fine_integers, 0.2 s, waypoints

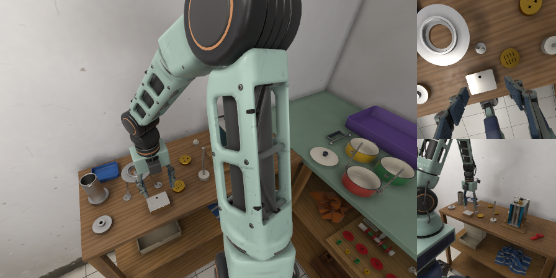R 425 50 98, 1 0 -100, -3 -100 0, 77. Base. Camera -7 95 668, 66 -36 -66, -48 -88 0
42489,4955,9788,-31379,480,-231,7734,0,0,0

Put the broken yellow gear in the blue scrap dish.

42931,2210,13988,-31389,472,-202,7151,1,3,0
